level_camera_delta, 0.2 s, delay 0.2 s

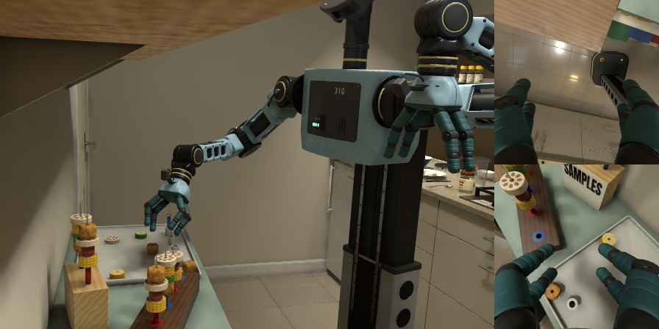R -207 404 1247, -22 76 -60, -94 0 35, 54, tips 19 -35 131, 19 35 131, -19 35 131, -19 -35 131. L 304 121 800, 0 100 0, -50 0 86, 112, tips 19 66 131, 19 -66 131, -19 -66 131, -19 66 131. Base. Camera 548, 1 18 98, 100 -4 0

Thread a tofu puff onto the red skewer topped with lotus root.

R462540592501530500501t500500500i500500500r500500500 L500500500500500500500 B500500500
